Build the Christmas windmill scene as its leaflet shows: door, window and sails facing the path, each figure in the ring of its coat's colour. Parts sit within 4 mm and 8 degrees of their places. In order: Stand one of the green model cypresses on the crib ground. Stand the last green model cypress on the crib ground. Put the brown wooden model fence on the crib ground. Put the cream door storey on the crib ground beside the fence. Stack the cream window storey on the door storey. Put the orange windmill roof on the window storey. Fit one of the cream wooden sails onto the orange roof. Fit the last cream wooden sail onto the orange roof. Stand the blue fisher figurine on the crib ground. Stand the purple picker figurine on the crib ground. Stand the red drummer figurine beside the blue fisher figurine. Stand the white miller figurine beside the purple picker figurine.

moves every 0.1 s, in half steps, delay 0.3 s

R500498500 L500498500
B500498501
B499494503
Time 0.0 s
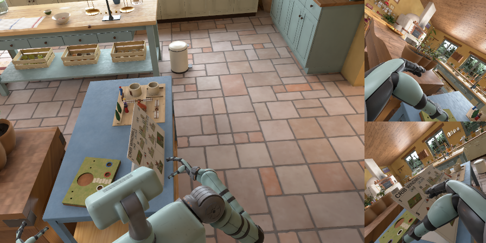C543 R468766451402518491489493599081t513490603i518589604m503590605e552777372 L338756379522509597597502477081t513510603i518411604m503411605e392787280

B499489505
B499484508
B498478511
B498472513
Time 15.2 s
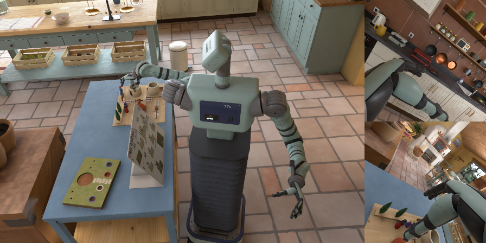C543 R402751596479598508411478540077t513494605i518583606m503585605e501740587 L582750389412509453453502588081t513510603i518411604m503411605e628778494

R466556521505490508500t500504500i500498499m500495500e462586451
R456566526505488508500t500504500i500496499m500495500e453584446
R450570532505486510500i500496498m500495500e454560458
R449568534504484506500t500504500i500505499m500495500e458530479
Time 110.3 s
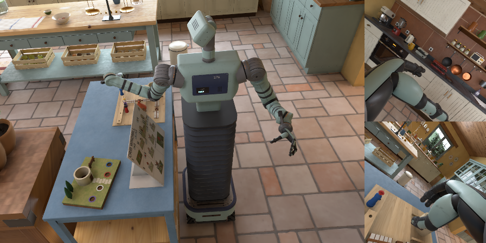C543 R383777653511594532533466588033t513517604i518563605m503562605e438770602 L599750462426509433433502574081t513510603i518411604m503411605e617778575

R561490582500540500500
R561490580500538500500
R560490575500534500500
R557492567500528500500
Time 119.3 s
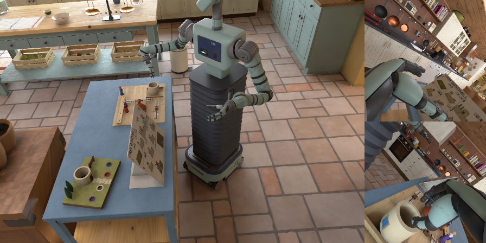C543 R427793687511592462525460412033t513517604i518563605m503562605e481762749 L520750529401510506506502600081t513510603i518411604m503411605e614778595

hold
R497508500
R496522501
R493538500
R491550501502498499500
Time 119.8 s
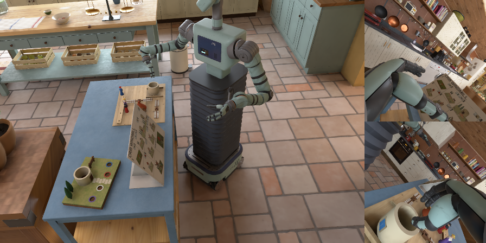C543 R427793686511591461526459412033t513517604i518563605m503562605e480763748 L520750529401509506506502600081t513510603i518411604m503411605e614778595

R494552502
R498548501
R500538500
R500526500
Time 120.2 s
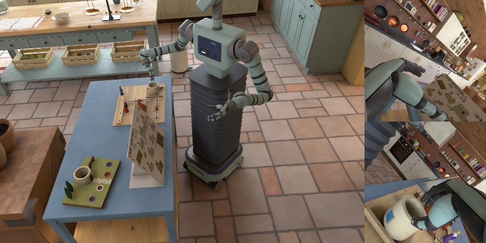C543 R425801687512591461526459413033t513517604i518563605m503562605e479766745 L520750529401509506506502600081t513510603i518411604m503411605e614778595

R502512499
hold
hold
R500498500t500501500i500498500m500499500
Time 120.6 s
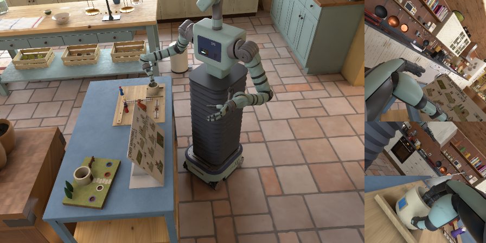C543 R425811687512591461526459413033t513517604i518563605m503562605e479769741 L520750529401510506506502600081t513510603i518411604m503411605e614778595

Rt500505500i500494500m500496500
hold
Ri500494500m500496500
Rt500504500i500494500m500496500
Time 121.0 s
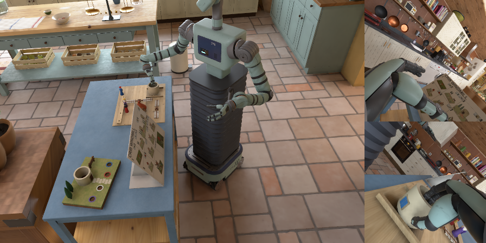C543 R425811687512591461526459412032t513517604i518562605m503562605e479769741 L520750529401509506506502600081t513510603i518411604m503411605e614778595

Ri500494500m500496500
Rt500504500i500494499m500496500
Rt500504500i500494499m500496500
Ri500495500m500496500
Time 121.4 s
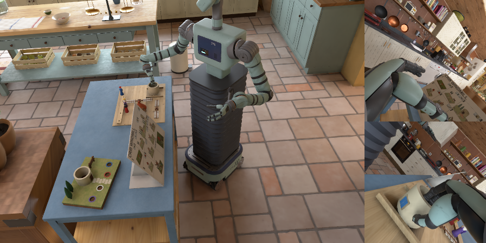C543 R425811687512591461526459412020t513523604i518553606m503556605e479769741 L520750529401509506506502600081t513510603i518411604m503411605e614778595

Rt500504500m500496500
Rt500504500i499502500m500496500
Rt499500500m500496500
Rt500499500m500496501
